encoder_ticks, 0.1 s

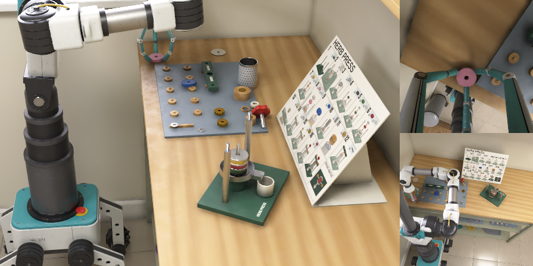R joints 101 0 -94 94 -85 86 4, 379 182 24, 0 0 -100, 0 -100 0, 46, tips 0 -29 199, 25 15 199, -26 15 199. Torso joints 270. Base. Camera 272 -1814 1025, 11 83 -55, 99 -12 2
3199,2045,982,3122,1076,3027,2097,46,0,-29,199,25,15,199,-26,15,199,270,0,0,2048

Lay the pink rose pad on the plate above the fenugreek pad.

3231,2100,1014,3161,1110,3058,2083,32,0,-21,197,15,9,197,-15,9,197,270,0,0,2048
